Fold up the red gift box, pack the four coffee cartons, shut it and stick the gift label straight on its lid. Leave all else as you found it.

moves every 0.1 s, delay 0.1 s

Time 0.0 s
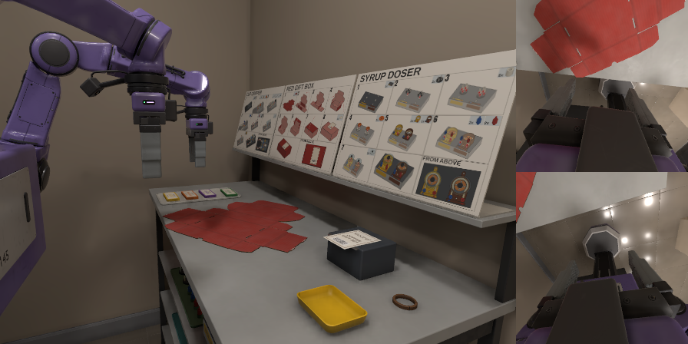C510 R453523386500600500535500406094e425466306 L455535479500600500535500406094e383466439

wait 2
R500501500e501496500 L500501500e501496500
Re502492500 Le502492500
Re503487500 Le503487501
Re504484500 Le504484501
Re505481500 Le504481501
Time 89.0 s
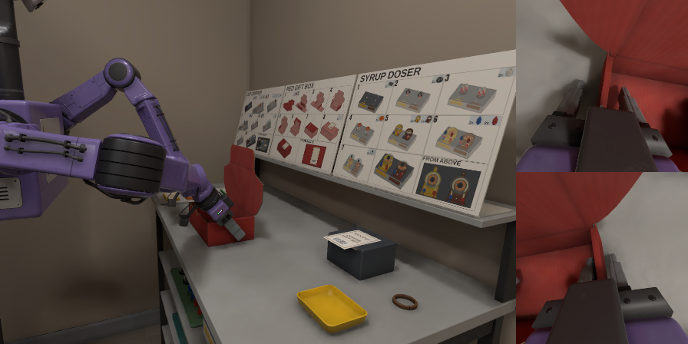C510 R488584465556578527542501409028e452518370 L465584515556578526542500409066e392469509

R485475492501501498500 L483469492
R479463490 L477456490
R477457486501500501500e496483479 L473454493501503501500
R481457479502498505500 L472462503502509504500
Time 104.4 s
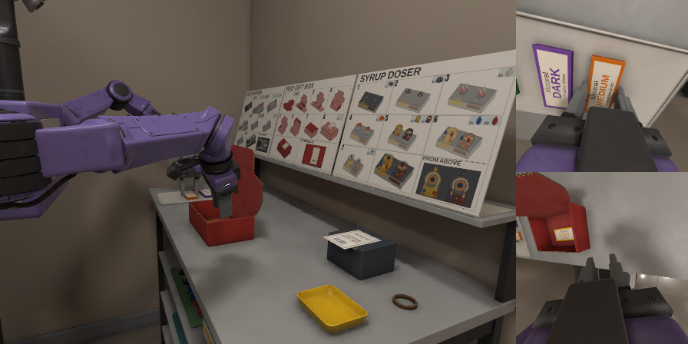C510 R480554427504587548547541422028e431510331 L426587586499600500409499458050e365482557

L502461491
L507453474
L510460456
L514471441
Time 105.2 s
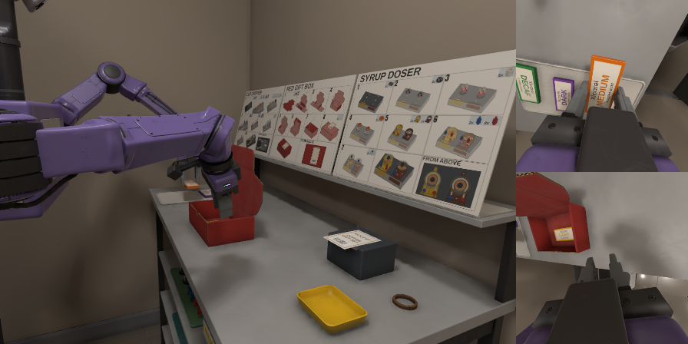C510 R480554427504588548547541422028e431510331 L433568559500600501409500458050e365465544

L520486431
L523489431499499500500
L526492432
L529495433
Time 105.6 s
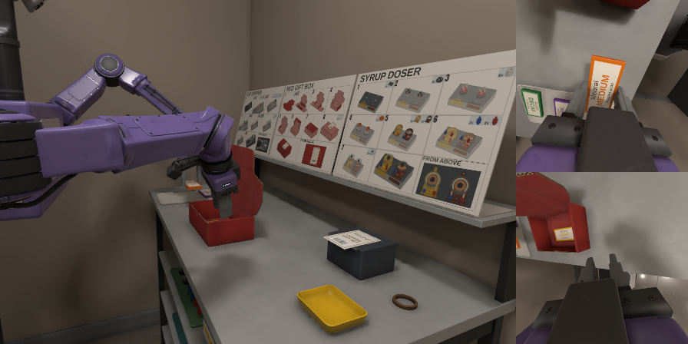C510 R480554427504588548547541422028e431510331 L439564537499600500410500457050e371461534

L531498434
L533500435
L535500436
L537501437
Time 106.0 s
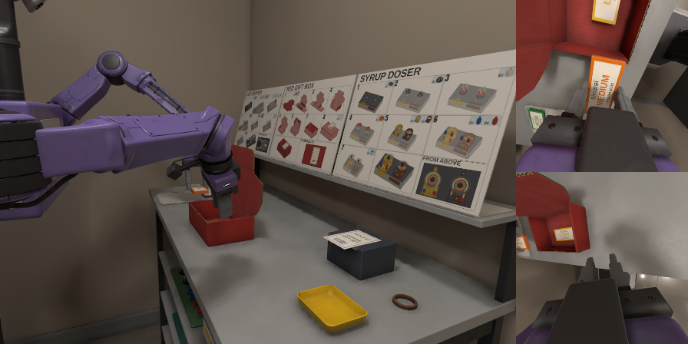C510 R480554427504588548547541422028e431510331 L450564516499600500410499457050e381462523

L539501438
L540502439
L539505441
L533516449
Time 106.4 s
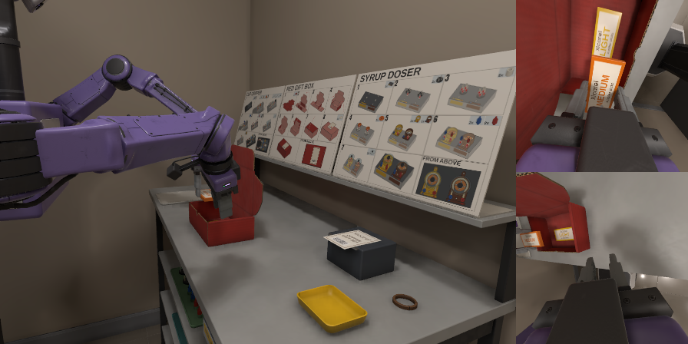C510 R480554427504588548547541422028e431510331 L462564496499600500410499457050e391468511

L526530460
L516543476
L508550489
L503544498
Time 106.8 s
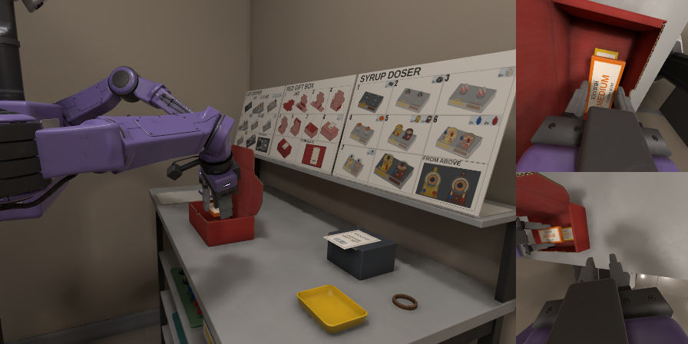C510 R480554427504587548547541422028e431510331 L469576485499600500410499457050e399479504

L500533502
L500519502
hold
hold
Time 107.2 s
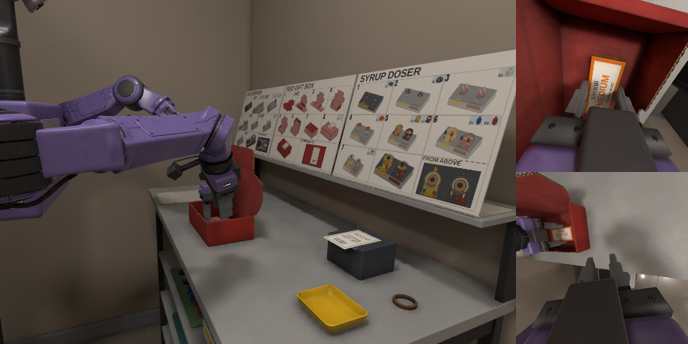C510 R480554427504587548547541422028e431510331 L469584485499600500410499457050e401483503

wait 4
L499499501
hold
hold
hold
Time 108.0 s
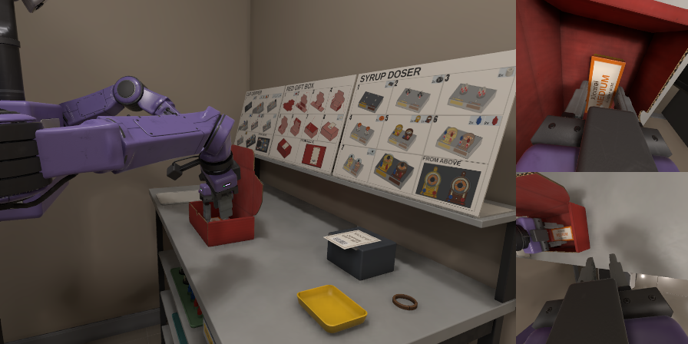C510 R480554427504587548547541422028e431510331 L469584486500600500410500457050e401483503

hold
L500500500500500500515
hold
hold
hold
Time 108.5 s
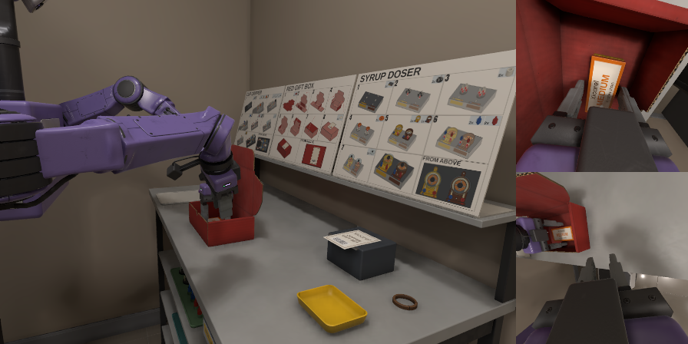C510 R480554427504587548547541422028e431510331 L469584486500600500410500457065e401483503

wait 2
L500488500
L500467500
L497448505
L490441514
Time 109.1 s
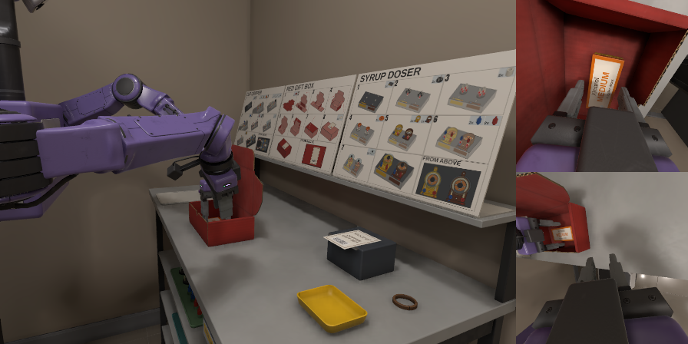C510 R480554427504587548547541422028e431510331 L469577486500600500410500457065e399479504

L480451528
L470469544
L463485556
L459494563
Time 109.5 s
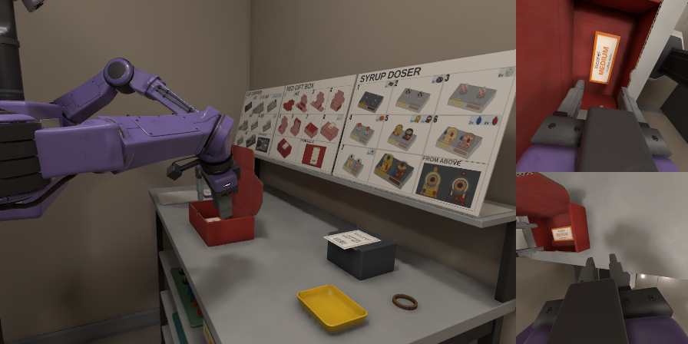C510 R480554427504587548547541422028e431510331 L461564497500600500410500457065e390467511

L459498565
L460500566
L463500568e469491541
L466501570e470496541
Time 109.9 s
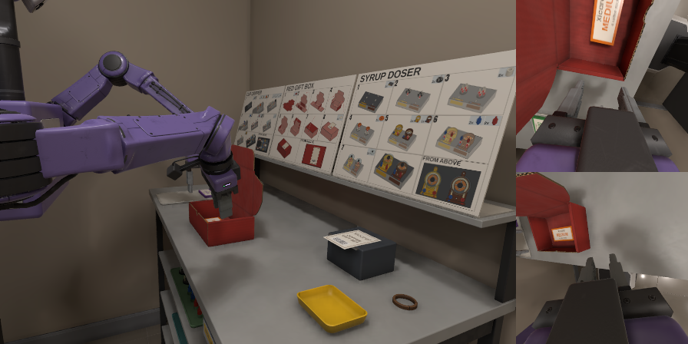C510 R480554427504587548547541422028e431510331 L449563518500600500410500457065e379461524

L471501572e472501539
L476503573e476506537
L484505574e482512534
L492506575e489518532
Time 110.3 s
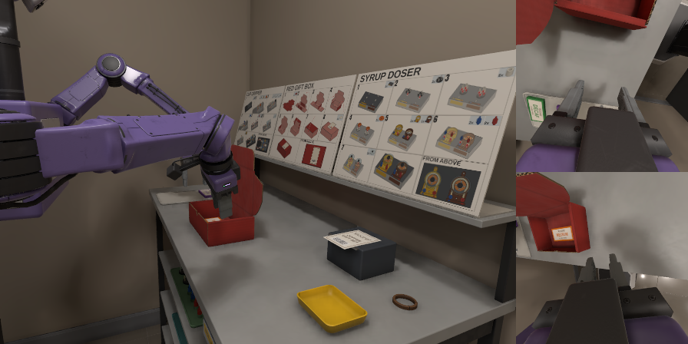C510 R480554427504587548547541422028e431510331 L441564541500600499410500457065e371462537

L498508576e496524530
L503509577e500529528
L505509577501500500500
L506509577
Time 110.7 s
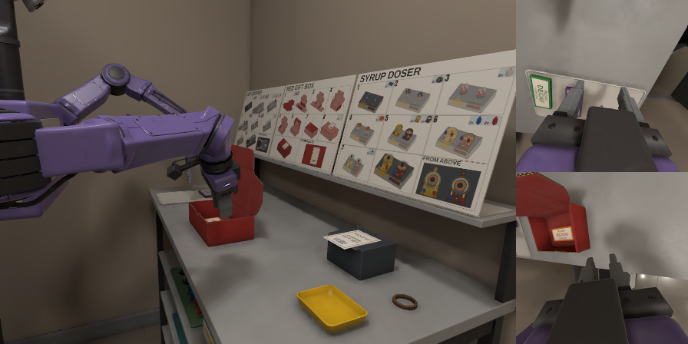C510 R480554427504587548547541422028e431510331 L441566566499600499410499457065e371471546

L506509576
L506509576
L505508563
L503505541
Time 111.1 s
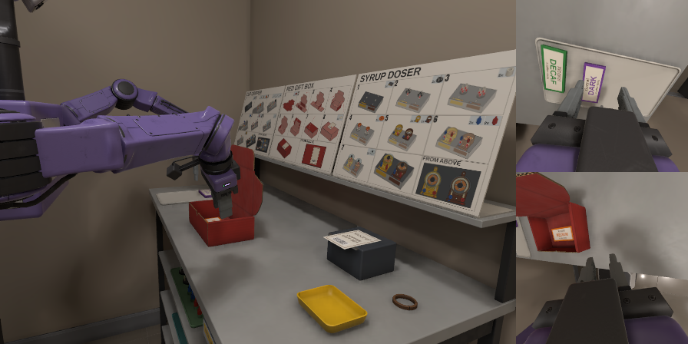C510 R480554427504587548547541422028e431510331 L443569589499600499410499457065e375485552

hold
hold
L501499500
hold
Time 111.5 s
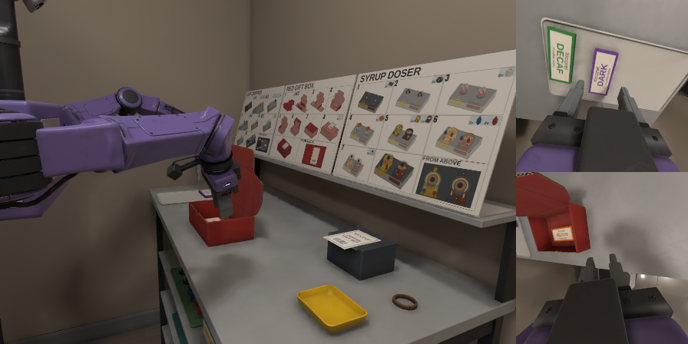C510 R480554427504587548547541422028e431510331 L443570594500600500410500457065e376488553

hold
L501516500
L501531499
L501540499500501500500
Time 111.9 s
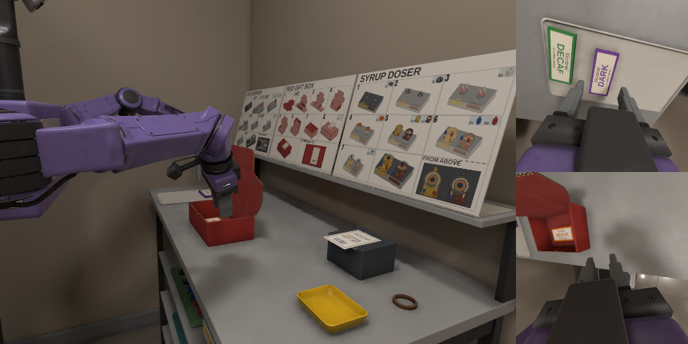C510 R480554427504587548547541422028e431510331 L444573594500600500410500457065e377490553

L501540499
L501533500
L500526500
L500515500
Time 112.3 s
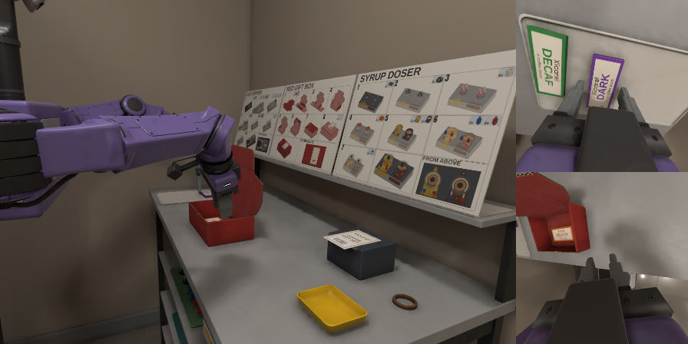C510 R480554427504588548547541422028e431510331 L444585594499600500409499458065e379496553

hold
hold
L500501500
hold
hold
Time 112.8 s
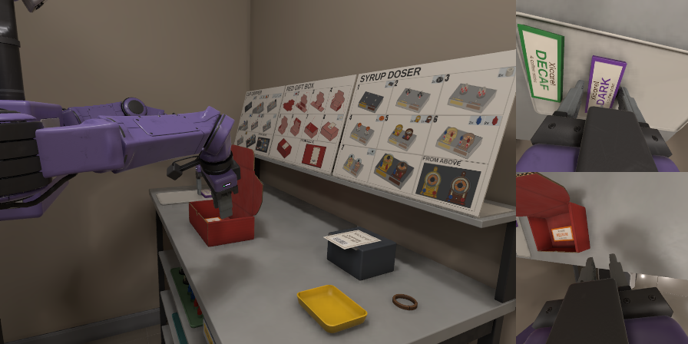C510 R480554427504587548547541422028e431510331 L444587594500600500409500458065e380497553

L500500500500500500460
L500500500500500500460
L500500500500500500460
L500500500500500500490
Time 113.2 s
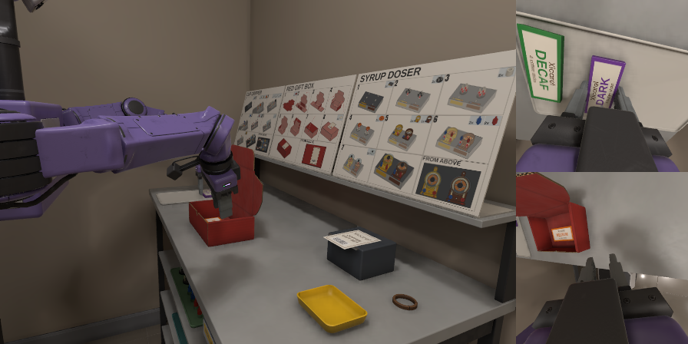C510 R480554427504587548547541422028e431510331 L444587594500600500409500458049e380497553

L500500500500500500490
L500500500500500500490
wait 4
L499479496
L499460490
L497453472
